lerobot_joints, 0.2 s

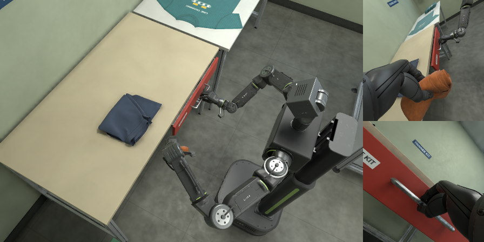R joints 52 50 -103 97 -54 -69 130, 570 -224 732, 82 0 -58, 58 0 82, 0, tips 13 33 104, 18 44 105, 3 43 104, -10 48 102, -24 48 92. L joints 84 69 -65 99 111 -76 -25, 496 283 1001, -5 -6 -100, -55 83 -2, 13, tips 12 -17 105, 17 -42 105, 4 -41 107, -11 -41 103, -23 -59 91. Torso joints 620. Base. Camera 271 784 2158, 20 -48 -86, -89 -46 5
{"right_j1.pos": 52.0, "right_j2.pos": 49.5, "right_j3.pos": -103.1, "right_j4.pos": 96.8, "right_j5.pos": -54.3, "right_j6.pos": -69.0, "right_j7.pos": 129.6, "right_grip.pos": 0, "right_thumb_x.pos": 13.2, "right_thumb_y.pos": 33.3, "right_thumb_z.pos": 103.6, "right_index_x.pos": 18.5, "right_index_y.pos": 44.0, "right_index_z.pos": 105.1, "right_middle_x.pos": 2.9, "right_middle_y.pos": 42.9, "right_middle_z.pos": 104.3, "right_ring_x.pos": -10.3, "right_ring_y.pos": 47.7, "right_ring_z.pos": 101.6, "right_little_x.pos": -23.5, "right_little_y.pos": 48.0, "right_little_z.pos": 91.9, "left_j1.pos": 84.1, "left_j2.pos": 69.4, "left_j3.pos": -65.1, "left_j4.pos": 98.9, "left_j5.pos": 110.8, "left_j6.pos": -76.4, "left_j7.pos": -24.9, "left_grip.pos": 16, "left_thumb_x.pos": 12.3, "left_thumb_y.pos": -16.5, "left_thumb_z.pos": 105.1, "left_index_x.pos": 17.1, "left_index_y.pos": -42.2, "left_index_z.pos": 105.5, "left_middle_x.pos": 3.9, "left_middle_y.pos": -41.1, "left_middle_z.pos": 106.7, "left_ring_x.pos": -10.7, "left_ring_y.pos": -40.6, "left_ring_z.pos": 102.9, "left_little_x.pos": -22.7, "left_little_y.pos": -59.3, "left_little_z.pos": 91.5, "t1.pos": 620.4, "forward.pos": 0.0, "left.pos": 0.0, "turn_left.pos": 0.0}

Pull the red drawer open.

{"right_j1.pos": 51.0, "right_j2.pos": 50.9, "right_j3.pos": -103.2, "right_j4.pos": 99.6, "right_j5.pos": -55.0, "right_j6.pos": -70.8, "right_j7.pos": 129.0, "right_grip.pos": 0, "right_thumb_x.pos": 16.9, "right_thumb_y.pos": 62.7, "right_thumb_z.pos": 86.5, "right_index_x.pos": 16.1, "right_index_y.pos": 26.4, "right_index_z.pos": 95.9, "right_middle_x.pos": 3.7, "right_middle_y.pos": 36.0, "right_middle_z.pos": 99.8, "right_ring_x.pos": -10.1, "right_ring_y.pos": 45.1, "right_ring_z.pos": 100.6, "right_little_x.pos": -23.1, "right_little_y.pos": 44.7, "right_little_z.pos": 91.0, "left_j1.pos": 84.1, "left_j2.pos": 69.5, "left_j3.pos": -65.1, "left_j4.pos": 99.1, "left_j5.pos": 110.8, "left_j6.pos": -76.4, "left_j7.pos": -24.7, "left_grip.pos": 0, "left_thumb_x.pos": 13.8, "left_thumb_y.pos": -36.6, "left_thumb_z.pos": 100.9, "left_index_x.pos": 16.5, "left_index_y.pos": -31.7, "left_index_z.pos": 101.6, "left_middle_x.pos": 4.1, "left_middle_y.pos": -34.1, "left_middle_z.pos": 103.2, "left_ring_x.pos": -10.1, "left_ring_y.pos": -39.1, "left_ring_z.pos": 101.9, "left_little_x.pos": -22.6, "left_little_y.pos": -59.3, "left_little_z.pos": 91.5, "t1.pos": 620.5, "forward.pos": -0.2, "left.pos": 0.0, "turn_left.pos": 0.0}
